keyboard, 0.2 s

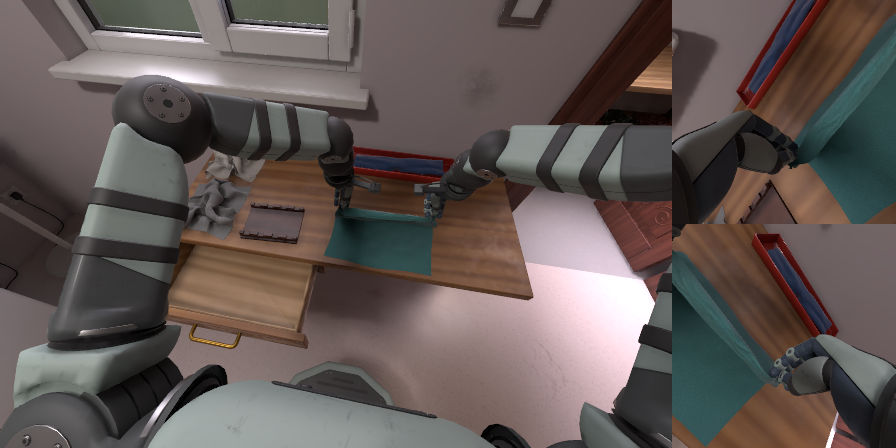R 233 510 380, -3 96 -28, 10 28 95, 0, tips 8 43 100, 19 38 102, 4 51 107, -11 41 102. L 22 521 422, -7 96 -26, -23 -27 -94, 0, tips 11 -35 103, 18 -43 106, 3 -43 105, -10 -38 103. Base. Head 10 55. Camera 1411, 0 82 57, 100 0 0

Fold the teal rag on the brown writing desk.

R> a4 f10 s20 k3 L> a3 f9 s16 k3 j1
